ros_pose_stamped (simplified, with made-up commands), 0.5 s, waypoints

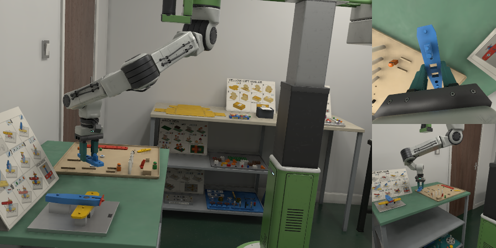R 718 71 78, 0 0 -100, 73 68 0, 35. Base. Camera 383 1546 528, -2 -98 -20, -100 0 7
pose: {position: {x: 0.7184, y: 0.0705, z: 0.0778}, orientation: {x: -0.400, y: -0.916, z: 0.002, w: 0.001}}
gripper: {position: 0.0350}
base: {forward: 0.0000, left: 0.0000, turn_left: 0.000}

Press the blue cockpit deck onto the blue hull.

pose: {position: {x: 0.7034, y: 0.2705, z: 0.0966}, orientation: {x: -0.185, y: -0.983, z: 0.001, w: -0.002}}
gripper: {position: 0.0002}
base: {forward: -0.0001, left: 0.0000, turn_left: 0.000}
